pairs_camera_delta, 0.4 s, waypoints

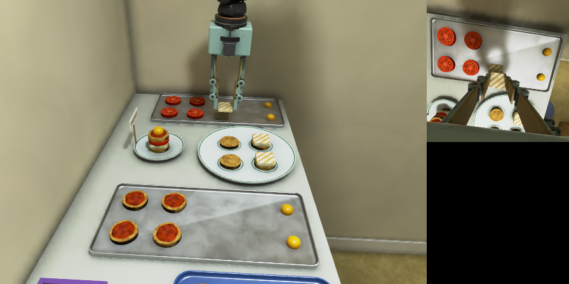R 39 -131 1016, -4 82 56, 100 5 -1, 47. Camera 521, 3 -83 -55

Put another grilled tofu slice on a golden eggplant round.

position x=+6 y=+59 z=-88 rotation rx=-0.6 ry=+0.2 rz=-0.4 grip=-1
